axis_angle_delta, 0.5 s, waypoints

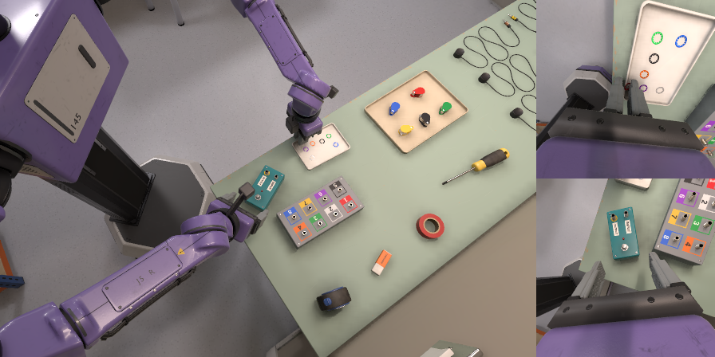R 482 -120 84, 18 55 -82, 95 -31 0, 78. L 577 125 20, 0 0 -100, 64 -77 0, 14. Camera 580 -318 820, -8 35 -93, 98 19 -1

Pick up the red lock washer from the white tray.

right position: 0.0 0.0 0.0
left position: 0.2 -0.3 0.5; rotation: 0.96 -0.29 -0.06 0.1
